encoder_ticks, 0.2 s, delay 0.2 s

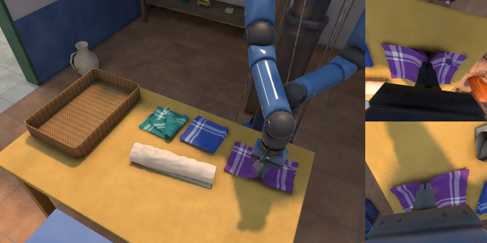R joints -32 33 47 0 -80 -149, 538 68 51, 0 0 -100, 2 -100 0, 3. L joints -27 -3 97 -6 -82 28, 435 65 52, 24 0 -97, -2 100 -1, 3. Torso joints 762. Base. Camera 1108 68 810, -61 -32 -72, -48 88 2
1686,2428,2583,2048,1136,348,3,1746,2014,3153,1978,1116,2367,3,762,0,0,2048

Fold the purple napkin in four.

1691,2380,2769,2046,994,433,2,1756,2006,3263,1998,1020,2258,0,763,0,0,2048
